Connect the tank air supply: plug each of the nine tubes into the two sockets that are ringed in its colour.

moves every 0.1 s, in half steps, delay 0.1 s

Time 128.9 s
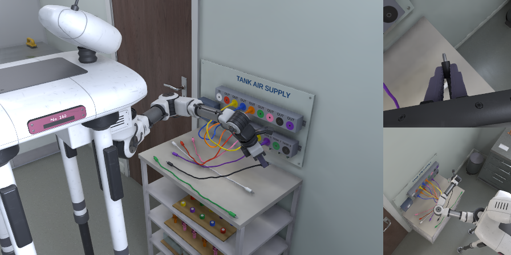C528 R572696534550586512523500403012e477655588

R540504550501460498500
R540506550500460500500
R542506546500462500500e535492481
R543504545500466500500
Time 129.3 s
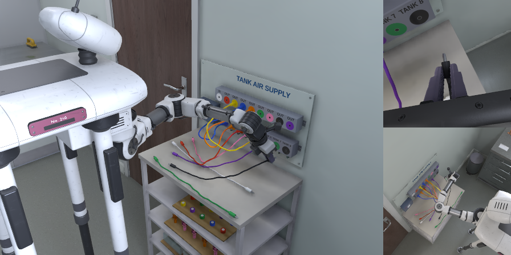C528 R582697546543586527553500415012e486654583

R540504543501474498500
R536506538500484500500
R529504529
R523502521500498500500
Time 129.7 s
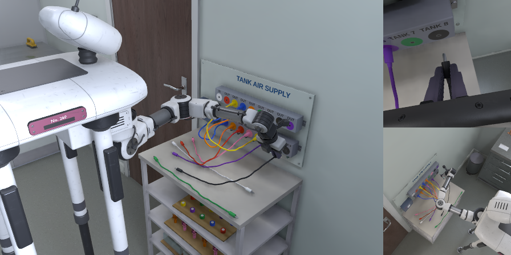C528 R590699554538586534566501425012e491655580

R514502511
hold
R502500501
hold
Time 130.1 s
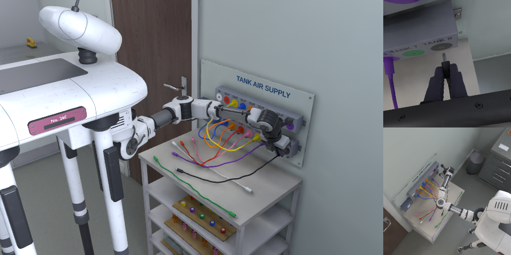C528 R593699556538586535567501426012e492655579

hold
hold
R503502507
R507502511497502501500
R509502512
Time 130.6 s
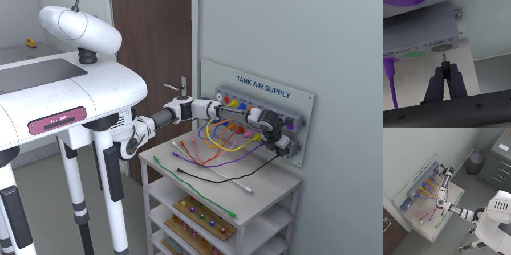C528 R594699558538586534566500425012e491655580

R512500512e504494498
R514500511e504490498
R515498514501500498500e507494497
R517500515502500497500
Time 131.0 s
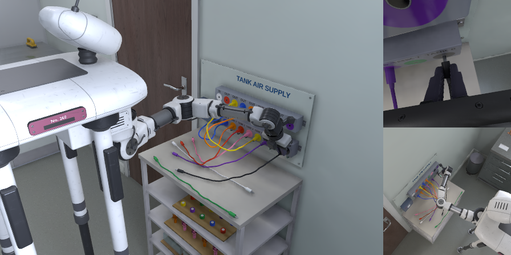C528 R596699560538586533566500425012e492654579

R518500516
R518500516502500497500
R518500516505500496500
R518500516
